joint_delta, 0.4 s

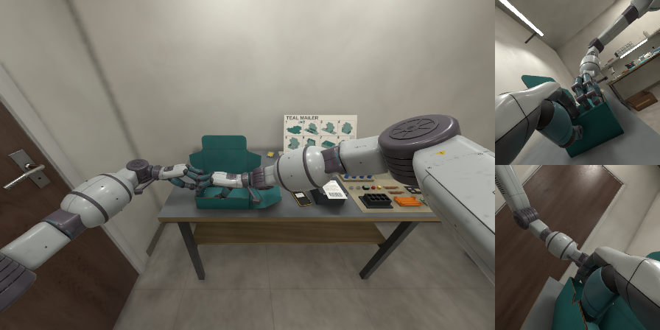R joints 123 21 -127 83 46 38 39, 740 173 64, 4 70 -71, 1 71 70, 50, tips 22 23 153, 29 92 155, 5 95 155. L joints 79 45 -48 69 141 -70 -88, 799 220 62, 8 -68 -73, -7 73 -68, 10, tips 21 -48 151, 30 -77 156, 6 -80 157. Torso joints 390. Base. Head 0 34. Camera 232 -2 560, 83 0 -56, 0 -100 0

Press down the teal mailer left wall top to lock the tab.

R502486480492496480517485t500499500i501496499m502465485 L512488498477495480500502t500501500i501499500m500499500 T499 B500500500 E499500
